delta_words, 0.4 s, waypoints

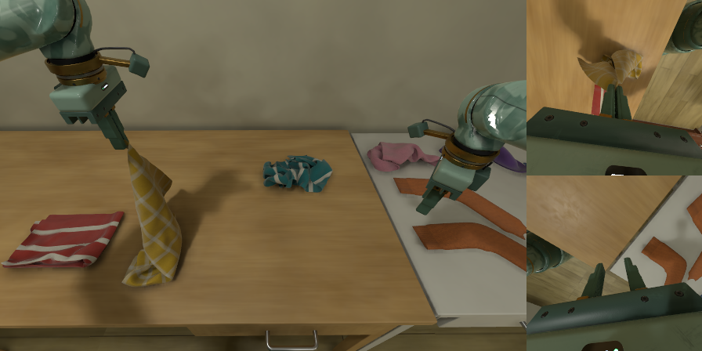R 341 377 300, 0 100 0, 65 0 76, 36. L -274 264 357, 0 100 1, 1 1 -100, 2. Base. Head 0 45. Camera 1408, 0 71 71, 100 0 0

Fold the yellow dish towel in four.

R right 0 L right 39 up 70 near 9 tipaway 0 open 1 B500500500 E500500
